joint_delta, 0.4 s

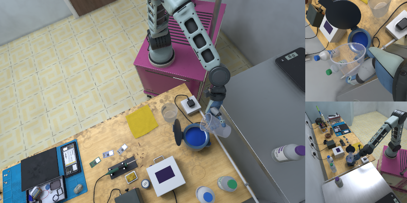R joints -33 14 20 113 117 -30 49, 744 379 205, 77 60 -22, 8 -43 -90, 55, tips 13 6 105, 18 75 105, 3 73 105, -11 68 102, -23 70 92. Camera 994 288 959, -33 -26 -91, -35 93 -14

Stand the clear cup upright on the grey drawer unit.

R447511508481433374441485t501518498i499490500m500493499r500499500
